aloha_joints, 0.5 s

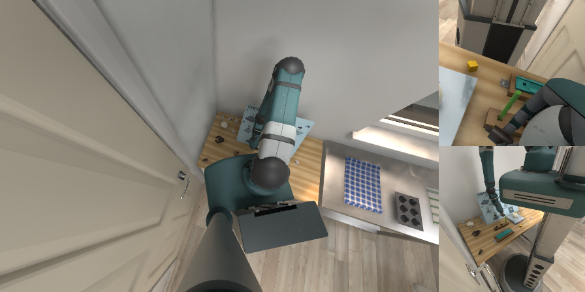R joints 25 73 106 33 -152, 301 -144 84, -8 -27 -96, -67 72 -15, 5, tips 15 33 124, 16 62 126, 7 43 68. Torso joints 961. Base. Camera -4 164 1027, 36 -6 -93, -17 -98 0
[0.436, 1.267, 1.851, 0.568, -2.656, 0.05, 0.015, 0.033, 0.124, 0.016, 0.062, 0.126, 0.007, 0.043, 0.068, 0.961, 0.000, 0.000, 0.000]

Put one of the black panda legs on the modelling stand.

[0.624, 1.202, 1.962, 0.185, -2.099, 0.00, 0.017, 0.040, 0.123, 0.017, 0.054, 0.123, 0.007, 0.044, 0.066, 0.961, 0.000, 0.000, 0.000]
